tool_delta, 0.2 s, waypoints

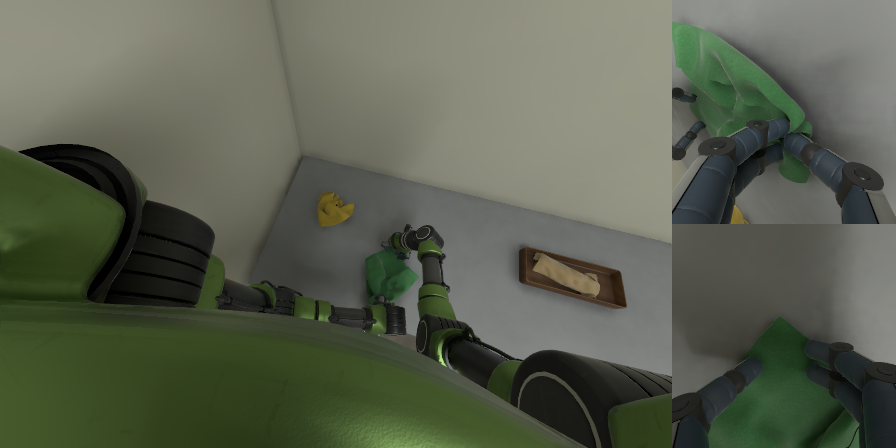R 242 987 317, 0 100 0, 92 0 -39, 36, tips 0 -27 145, 12 26 146, -12 26 146. L 161 972 118, 17 81 56, -55 55 -63, 0, tips 0 9 145, 12 -4 147, -12 -4 146. Base. Head 18 66. Camera 1805, 0 91 41, 100 0 0

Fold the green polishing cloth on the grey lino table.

R500500504500500500499t500502500i500498500m500498500 L500500501t500492497i500508497m500506497 B500500500
